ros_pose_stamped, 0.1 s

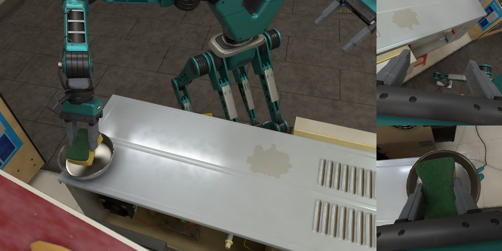R 312 -667 862, 36 -29 -89, -62 -78 0, 47. L 409 18 1019, -6 -77 -64, -97 -10 20, 94. Camera 919 -627 1565, -58 25 -77, 44 90 -4
right_pose: {position: {x: 0.3123, y: -0.6673, z: 0.8618}, orientation: {x: 0.917, y: -0.321, z: 0.224, w: 0.079}}
right_gripper: {position: 0.0467}
left_pose: {position: {x: 0.4094, y: 0.0182, z: 1.0187}, orientation: {x: 0.699, y: -0.576, z: 0.245, w: 0.346}}
left_gripper: {position: 0.0940}

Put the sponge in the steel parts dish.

right_pose: {position: {x: 0.3120, y: -0.6687, z: 0.8398}, orientation: {x: 0.917, y: -0.321, z: 0.224, w: 0.079}}
right_gripper: {position: 0.0452}
left_pose: {position: {x: 0.4095, y: 0.0180, z: 1.0186}, orientation: {x: 0.699, y: -0.576, z: 0.245, w: 0.346}}
